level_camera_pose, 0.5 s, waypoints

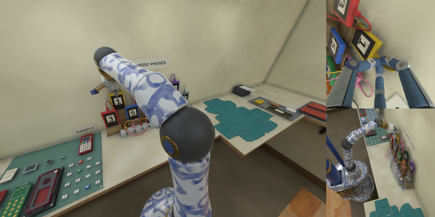R -257 240 532, -33 68 66, -30 -73 61, 0, tips 0 -8 142, 7 1 146, -8 1 146. Base. Head -26 35. Camera 515, 0 57 82, 100 0 0
R436560383467568566470427561000t500500500i500500500m500500500 B500500500 E500500

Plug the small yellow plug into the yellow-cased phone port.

R436560383468569565470428562033t500483505i515512501m486512501 B501499500
